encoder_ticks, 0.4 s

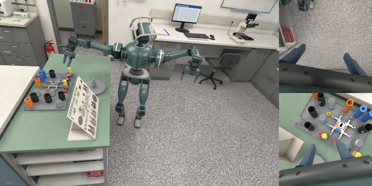R joints 87 100 -59 101 -100 95 33, 355 -601 262, 38 -26 -89, -58 -82 0, 58. L joints 11 115 4 99 117 -101 11, 335 473 284, 0 0 -100, 0 100 0, 110. Torso joints 378. Base. Camera 1481 49 1034, -76 1 -65, -9 99 13
3043,3190,1376,3197,911,3132,2421,58,2176,3357,2095,3180,3384,902,2169,110,378,0,0,2048

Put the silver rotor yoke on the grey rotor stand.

3036,3115,1431,3086,783,3212,2511,58,2176,3357,2095,3180,3384,902,2169,110,378,0,0,2048
